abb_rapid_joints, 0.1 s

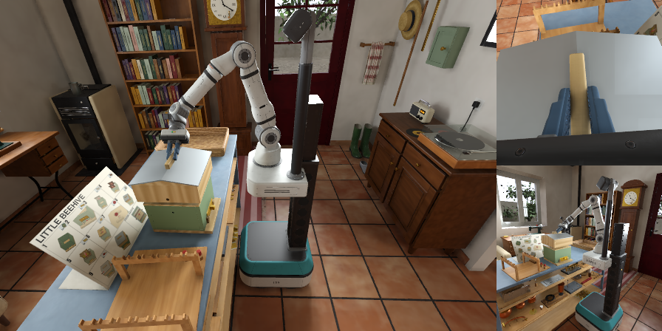R joints -15 11 120 71 56 60, 470 291 1155, 3 82 -58, 100 -3 0, 18. Torso joints 545. Base. Camera 106 1107 1647, 5 -83 -55, -100 -3 -4
MoveAbsJ [-15.1,11.2,120.1,70.6,55.9,60.1], vmax, fine, tool0;
g_MoveTo 17.8;
Set_torso [545.0];
Set_base [0.0,0.0,0.0];

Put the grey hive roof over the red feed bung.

MoveAbsJ [-15.0,12.7,121.0,71.9,55.2,57.5], vmax, fine, tool0;
g_MoveTo 0.0;
